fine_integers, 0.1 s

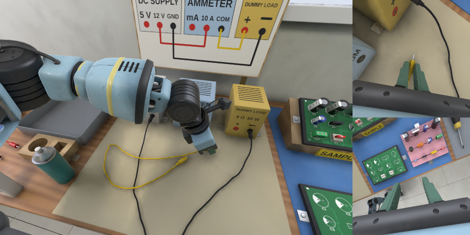R 304 -509 1066, 25 -4 -97, -15 -99 0, 49. L 518 -12 832, 16 -39 -90, -92 -39 0, 12. Base. Head 14 44. Camera 219 20 1232, 70 17 -70, 24 -97 0
30369,-50942,106572,30875,-2362,3935,4898,51840,-1218,83225,23716,-15796,5301,1157,0,0,0,2439,7682

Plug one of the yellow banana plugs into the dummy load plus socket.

30366,-50996,106519,30877,-2365,3935,4898,52209,-2174,85826,25019,-14106,5593,37,-2,8,-2,2433,7680
